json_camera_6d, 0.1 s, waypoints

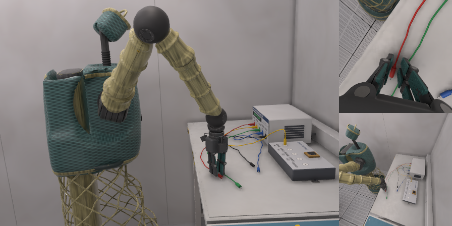R 202 241 1355, 5 97 24, 92 -14 38, 22. Base. Camera 1441, -5 -97 -24
{"arm": {"position": [0.202, 0.241, 1.355], "rotation": [-0.399, -0.201, 0.895, 0.916, -0.139, 0.377], "gripper": 0.022}, "base": [0.000, 0.000, 0.000]}

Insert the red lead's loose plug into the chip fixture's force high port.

{"arm": {"position": [0.202, 0.248, 1.357], "rotation": [-0.385, -0.210, 0.899, 0.922, -0.132, 0.364], "gripper": 0.022}, "base": [0.000, 0.000, 0.000]}
